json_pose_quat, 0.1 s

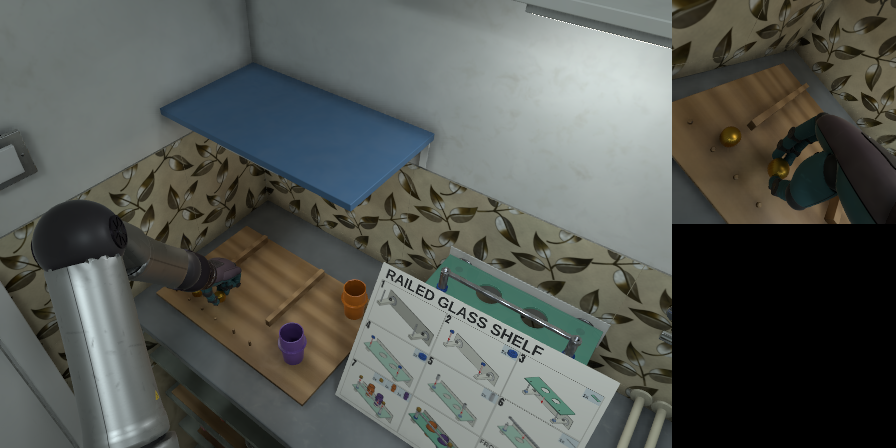R 482 377 909, 0 0 -100, 96 30 0, 18, tips 15 29 124, 24 62 126, 6 63 125, -10 41 57, -22 41 51. Base. Camera 24 -288 1834, 59 44 -68, 60 -80 0
{"arm": {"position": [0.482, 0.377, 0.909], "rotation": [0.002, 0.593, 0.805, -0.001], "gripper": 0.018, "thumb": [0.015, 0.029, 0.124], "index": [0.024, 0.062, 0.126], "middle": [0.006, 0.063, 0.125], "ring": [-0.010, 0.041, 0.057], "little": [-0.022, 0.041, 0.051]}, "base": [0.000, 0.000, 0.000]}

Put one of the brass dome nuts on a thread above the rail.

{"arm": {"position": [0.483, 0.377, 0.910], "gripper": 0.004, "thumb": [0.017, 0.042, 0.121], "index": [0.022, 0.054, 0.124], "middle": [0.006, 0.058, 0.123], "ring": [-0.010, 0.042, 0.056], "little": [-0.021, 0.041, 0.051]}}
